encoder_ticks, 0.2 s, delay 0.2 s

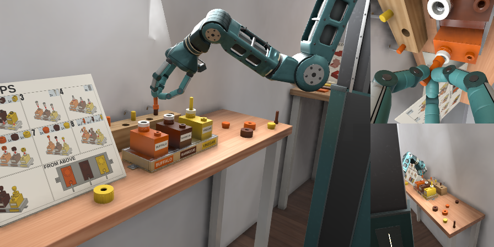R joints 25 7 114 -40 -81 -99, 461 -256 189, 48 -23 -85, 25 96 -12, 6, tips 0 -13 152, 7 4 149, -12 7 152. Torso joints 813. Base. Camera 854 586 397, -47 -83 -30, -87 48 4
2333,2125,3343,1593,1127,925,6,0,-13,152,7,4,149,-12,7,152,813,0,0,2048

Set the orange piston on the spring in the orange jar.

2321,2105,3296,1610,1326,848,0,0,-8,150,7,4,149,-6,3,149,813,0,0,2048
